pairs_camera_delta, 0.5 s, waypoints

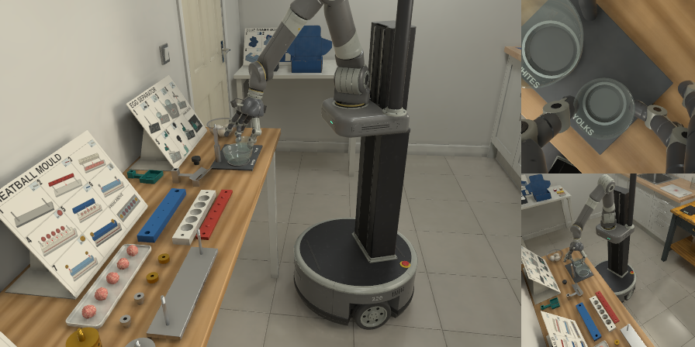R -66 -138 1708, -24 93 26, -54 -36 76, 64, tips 0 -50 176, 30 95 177, 0 37 178, -30 95 177. Base. Camera 1556, -5 -89 -45

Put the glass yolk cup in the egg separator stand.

position x=+0 y=+0 z=+0 grip=+13 thumb thumb_x=+0 thumb_y=-7 thumb_z=+0 index index_x=+0 index_y=+4 index_z=-2 middle middle_x=+0 middle_y=+8 middle_z=+0 ring ring_x=+0 ring_y=+4 ring_z=-2
